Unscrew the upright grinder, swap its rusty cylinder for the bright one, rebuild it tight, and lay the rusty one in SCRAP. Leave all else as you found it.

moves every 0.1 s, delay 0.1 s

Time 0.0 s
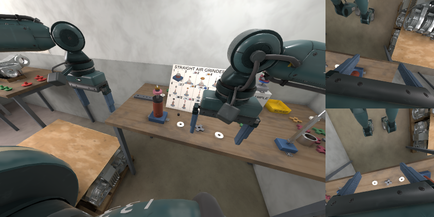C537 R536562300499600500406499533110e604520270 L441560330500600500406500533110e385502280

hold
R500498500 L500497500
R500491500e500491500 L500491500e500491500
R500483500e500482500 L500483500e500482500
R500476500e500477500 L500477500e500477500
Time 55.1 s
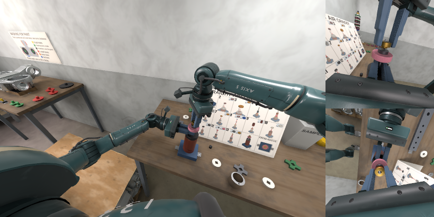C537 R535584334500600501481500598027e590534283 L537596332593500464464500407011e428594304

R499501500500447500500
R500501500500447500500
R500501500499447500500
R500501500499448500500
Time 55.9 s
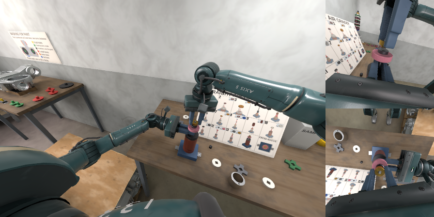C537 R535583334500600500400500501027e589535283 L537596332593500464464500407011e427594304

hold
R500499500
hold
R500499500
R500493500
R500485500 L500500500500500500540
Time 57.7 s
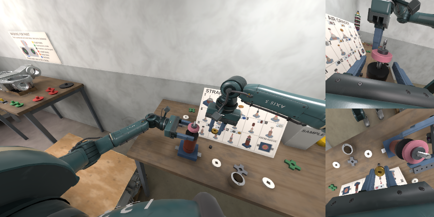C537 R560596330500600499416500554027e606541272 L537596332593500464464500407075e428594304

R524545496501519500500 L502525498
R524546496500519500500 L503524499500500500460
R523546497500519500500 L502516499500500501460
R521545497500519500500 L501505499500500501460
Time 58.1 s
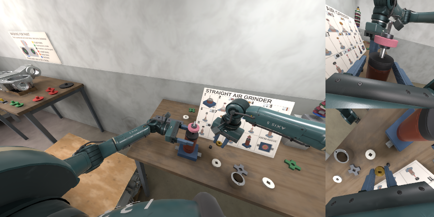C537 R570616328500600500435500576027e611550267 L538606332593500464464500407075e431597302

R515540497500519500500
R508534499500518499500
R502523500500511499500 L499500501
R500513500500504500500 L499500501500500499460
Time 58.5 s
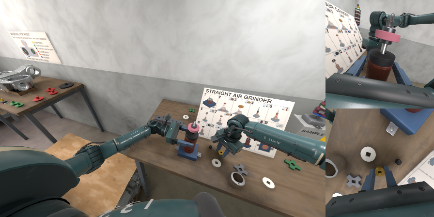C537 R577634327500600500458500591027e611558264 L539607331593501464464500407071e431597302

R500505500 L500500500500500500460
L500500500500500500490
L500500500500500500490
L500500500500500500490
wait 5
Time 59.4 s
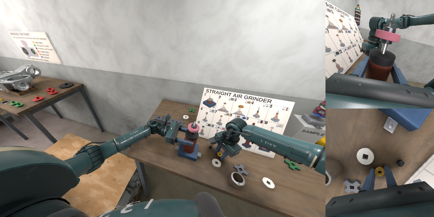C537 R577637327500600500462500592027e610560264 L538608332593500464464500407059e431597302

R500501500500500500511
hold
hold
hold
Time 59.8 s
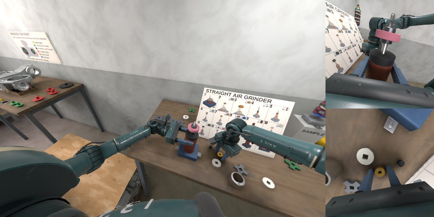C537 R577638327500600500462500592038e610560264 L538608332593500464464500407059e431597302

R499493500500504500500
R499481500500512500500
R496468501500518500535 L500500500500497500500
R489457502500519500500 L501500501500490500500
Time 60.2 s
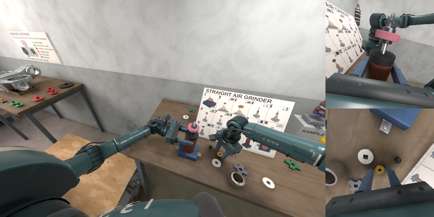C537 R577632327500600500473500596039e611559264 L538608332593500464464500407059e431597302

R483450503500519500500 L501500502500485500500
R480449503500519500500 L501500502500483500500
R479450503500519500500e493476512 L500500502500483500500
R479450503500519500500e491475513 L500500502500483500500
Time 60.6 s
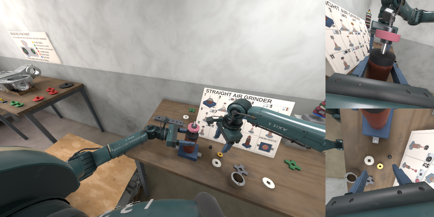C537 R569611329500600500502500600073e611551266 L539608332599500484484500401059e426600297

R478451503499519500500 L500500502500483500500
R477453504499520500500 L500500502500484500500
R470457505500520500500 L500500502500487500500
R462466506500519500500
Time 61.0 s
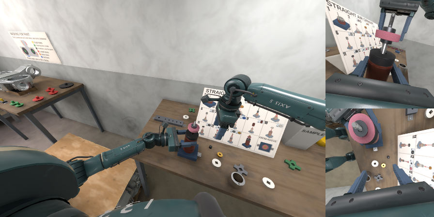C537 R559589330500600500531500595073e607540272 L539607333600500509509500400059e420602290

R456478507500519500500 L500500500500499500518
R453491508500519500500
R464498506500526500500
R483500503500538500500
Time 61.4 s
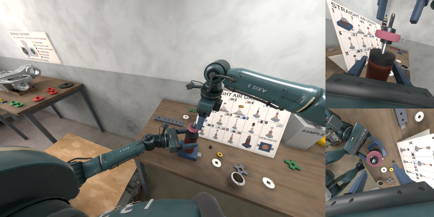C537 R540582333500600500557500582073e594535280 L539607333599500512512500401076e419603289

R497500501500546500500 L489499499
R500501500500549500500 L470499497500501500500
R499501500500549500500 L456496499500505500465e468488490
R499500500500549500500 L453490503501510500500
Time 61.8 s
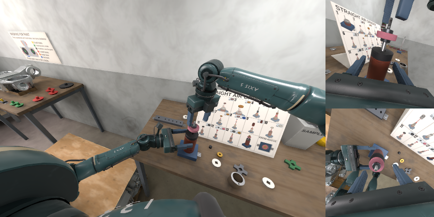C537 R538582334500600500596500528073e591534282 L530607333599500510510499401077e415602286

R501500500500549499500 L456485507501514500500
R501500500500550499500 L456483509500516500500
R500500500500549500500 L466486508499513499500
R500500500500548500500 L484493504
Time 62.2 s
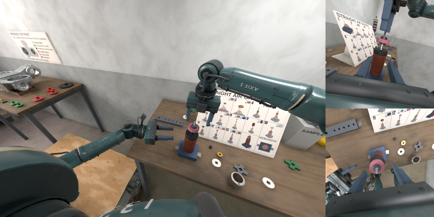C537 R538582334500600500590500456073e591534282 L511601336600501491491500400042e404594288

R501500500500549500500 L497498501500502500500
R500500500500549499500 L500499500
R500500500500549499500
R500500500500549500500
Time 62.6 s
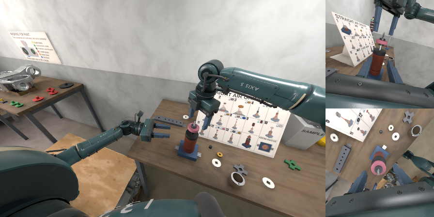C537 R538582334500600500537500407073e591533282 L509600336599500487487500401042e403592289

R500500500500549500500
R500500500500549500500
R497507500500538500495
R493518501500519500500
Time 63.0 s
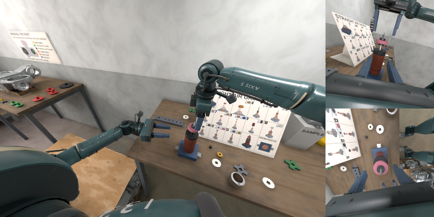C537 R538582334500600500467500405073e591532282 L509600336599500487487500401042e403592289

R492530501
R496537501
R499535499
R500524499
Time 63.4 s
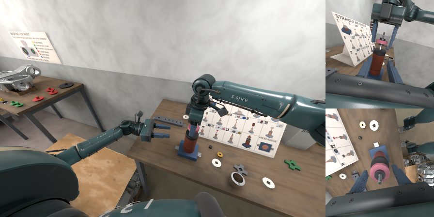C537 R535595334500600500459500409068e590538283 L509600336599500487487500401042e403592289

R500513500
hold
hold
hold
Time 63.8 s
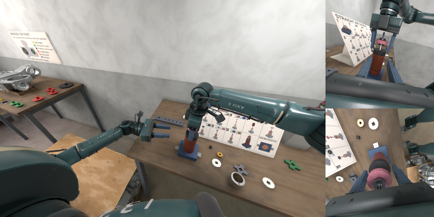C537 R535600334500600500459500409068e590542283 L509600336599500487487500401042e403592289

hold
R500500500500478500460
R500500500500455500460
R500500500500445500460
R500500500500444500460
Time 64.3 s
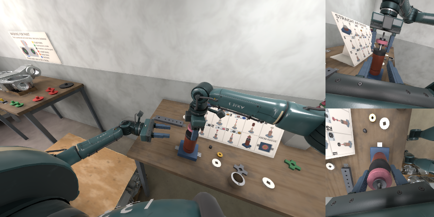C537 R535600334500600500501500400060e590541283 L509600336599500487487500401042e403592289

R500500500500445500490
R500500500500445500490
R500500501500445501490
R500500501500445501500
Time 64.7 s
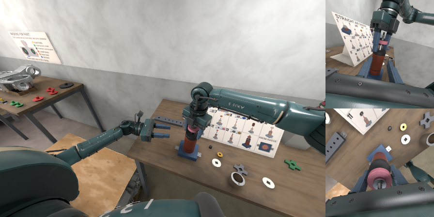C537 R535600334500600500574500433059e590542283 L509600336599500487487500401042e403592289

R500500501500445500500
R500500501500445500500
R500500501500445501500
R500500501500445501500
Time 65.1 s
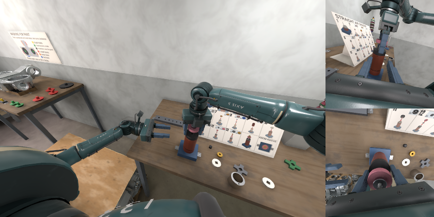C537 R535600334500600500600500508059e589542283 L509600336599500487487500401042e403592289

R500500501500445501500
R500500501500445501500
R500500501500445501500
R500500501500445501500
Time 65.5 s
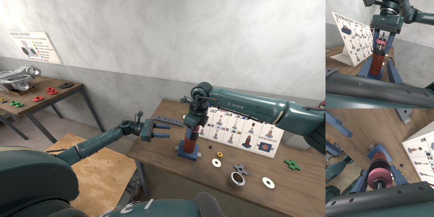C537 R535600334501600500562499578059e589542283 L509600336599500487487500401042e403592289

R500500501499445501500
R499500501499445501500
R499500500499445501500
R500500500499445501500
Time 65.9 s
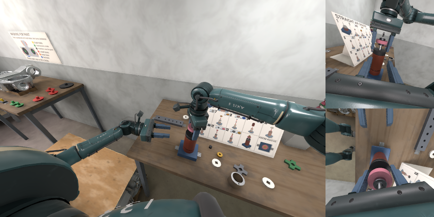C537 R535600334500600501485499599059e590542283 L509600336599500487487500401042e403592289

R500500500499445500500
R500500500499445500500
R500500500499445500500
R500500500500445500500
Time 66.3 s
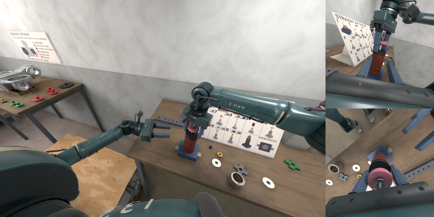C537 R535600334499600500417499556059e590542283 L509600336599500487487500401042e403592289

R500500500500445500500
R500500500500445499500
R500500500500445500500
R500500500500452500510
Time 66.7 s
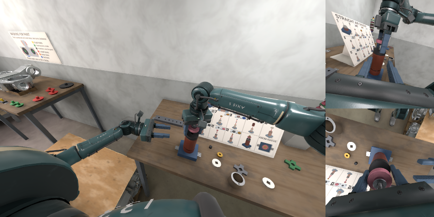C537 R535600334500600500403500477059e590542283 L509600336599500487487500401042e403592289

R500500500500490499507
R499500500500532500500
R500500501500551500500e499496501
R500500500500555500500
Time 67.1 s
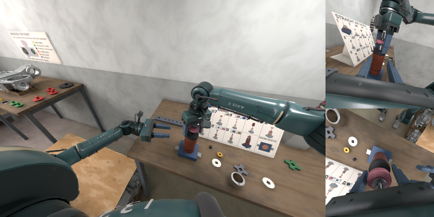C537 R535600334500600500402500481066e590542283 L509600336599500487487500401042e403592289

R500500500500556500500
R500500500500555500500
R500500500500555500500
R500500500500555500500
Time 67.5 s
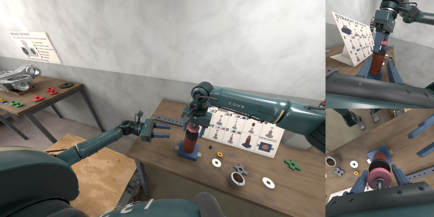C537 R535600334500600500420500559066e590541283 L509600336599500487487500401042e403592289

R500500500500555500500
R500500500500555499500
R500500500500555499500
R500500500500555500500
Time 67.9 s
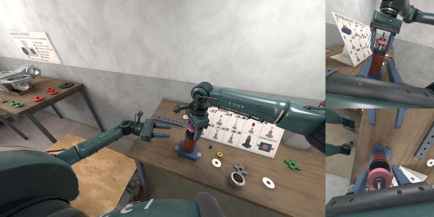C537 R535600334500600500489500599066e590541283 L509600336599500487487500401042e403592289

R500500500500555500500
R500500500500555500500
R499500500500555500500
R500500500500555500500
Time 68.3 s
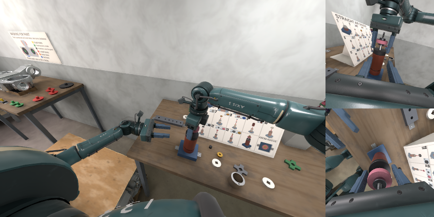C537 R535600334500600500566500575066e590541283 L509600336599500487487500401042e403592289

R500500500500554500500
R500500500500555499500
R500500500500555499500
R500500500500555500500
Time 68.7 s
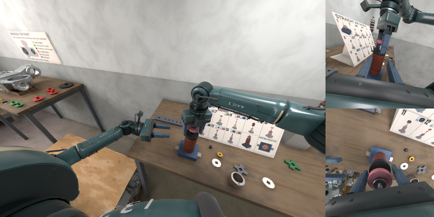C537 R535600334500600500600500504066e590541283 L509600336599500487487500401042e403592289

R500500500500555500500
R500501500500555500500
R500501500500555499500
R500500500500555500500e501495500
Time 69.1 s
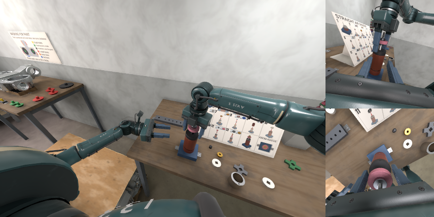C537 R535600334500600500570500429066e590541283 L509600336599500487487500401042e403592289

R500500500500555500500
R500500500500556500500
R500501500500555499500
R500500500500551500500
